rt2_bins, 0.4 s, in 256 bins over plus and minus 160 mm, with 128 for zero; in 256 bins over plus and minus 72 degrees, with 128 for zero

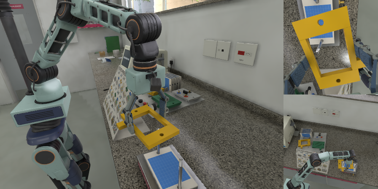R 403 -463 211, 1 7 -100, -98 -21 -2, 109. Base. Camera 268 -865 498, 27 87 -41, 95 -32 -7

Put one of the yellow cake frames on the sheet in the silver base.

0 101 104 112 124 129 109 74 128 128 128
